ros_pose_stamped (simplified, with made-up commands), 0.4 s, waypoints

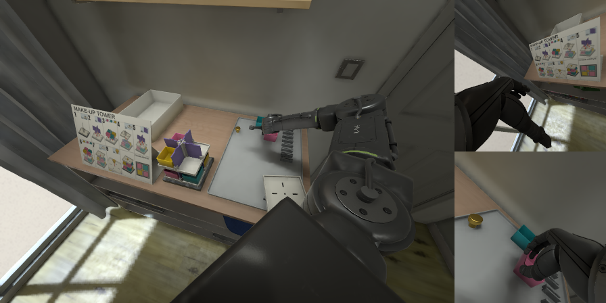R 489 -591 92, 15 -17 -97, 61 -76 22, 20, tips 13 23 105, 20 55 105, 5 55 105, -8 34 56, -18 33 50. L 504 263 368, 0 0 -100, -100 0 0, 81, tips 13 10 103, 18 -89 104, 3 -90 105, -11 -90 102, -24 -88 86. Base. Head -38 49. Camera 115 -49 645, 52 -40 -76, -61 -79 0
right_pose: {position: {x: 0.4893, y: -0.5913, z: 0.0924}, orientation: {x: 0.937, y: 0.331, z: 0.043, w: 0.105}}
right_gripper: {position: 0.0196}
right_thumb: {thumb_x: 0.0125, thumb_y: 0.0231, thumb_z: 0.1045}
right_index: {index_x: 0.0202, index_y: 0.0553, index_z: 0.1051}
right_middle: {middle_x: 0.0053, middle_y: 0.0554, middle_z: 0.1054}
right_ring: {ring_x: -0.0083, ring_y: 0.0339, ring_z: 0.0555}
right_little: {little_x: -0.0178, little_y: 0.0328, little_z: 0.0497}
left_pose: {position: {x: 0.5038, y: 0.2631, z: 0.3680}, orientation: {x: 0.707, y: -0.707, z: -0.001, w: 0.000}}
left_gripper: {position: 0.0806}
left_thumb: {thumb_x: 0.0127, thumb_y: 0.0103, thumb_z: 0.1033}
left_index: {index_x: 0.0177, index_y: -0.0890, index_z: 0.1043}
left_middle: {middle_x: 0.0033, middle_y: -0.0895, middle_z: 0.1053}
left_ring: {ring_x: -0.0106, ring_y: -0.0901, ring_z: 0.1021}
left_little: {little_x: -0.0237, little_y: -0.0879, little_z: 0.0857}
base: {forward: 0.0000, left: 0.0000, turn_left: 0.000}
head: {pan: -0.662, tilt: 0.854}

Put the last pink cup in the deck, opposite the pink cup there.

right_pose: {position: {x: 0.4740, y: -0.6325, z: 0.0788}, orientation: {x: 0.952, y: 0.280, z: 0.037, w: 0.115}}
right_thumb: {thumb_x: 0.0126, thumb_y: 0.0231, thumb_z: 0.1044}
right_middle: {middle_x: 0.0052, middle_y: 0.0553, middle_z: 0.1052}
right_ring: {ring_x: -0.0083, ring_y: 0.0338, ring_z: 0.0551}
right_little: {little_x: -0.0176, little_y: 0.0327, little_z: 0.0497}
left_pose: {position: {x: 0.5038, y: 0.2633, z: 0.3678}, orientation: {x: 0.707, y: -0.707, z: -0.001, w: 0.001}}
base: {forward: 0.0000, left: 0.0001, turn_left: 0.000}
head: {pan: -0.660, tilt: 0.853}
